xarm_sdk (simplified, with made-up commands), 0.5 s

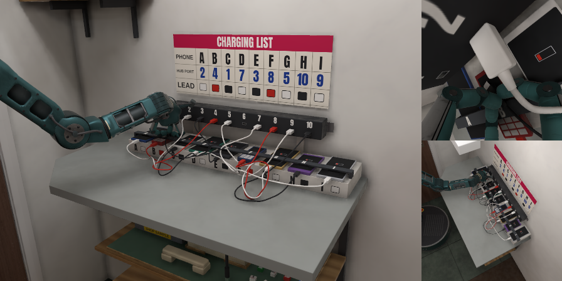R 667 202 69, 28 50 -82, -55 -62 -56, 10, tips 0 6 130, 14 8 137, -16 9 137. Base. Camera 146 -1018 491, 46 82 -33, 87 -50 -3
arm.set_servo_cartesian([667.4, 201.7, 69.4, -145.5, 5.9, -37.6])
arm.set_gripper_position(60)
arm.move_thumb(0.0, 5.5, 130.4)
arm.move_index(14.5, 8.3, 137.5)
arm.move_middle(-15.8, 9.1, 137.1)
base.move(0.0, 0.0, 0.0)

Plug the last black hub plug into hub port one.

arm.set_servo_cartesian([666.4, 201.8, 64.7, -145.9, 5.6, -37.2])
arm.set_gripper_position(0)
arm.move_thumb(0.0, 6.5, 130.4)
arm.move_index(-0.5, -0.6, 126.3)
arm.move_middle(-0.8, 1.1, 127.0)
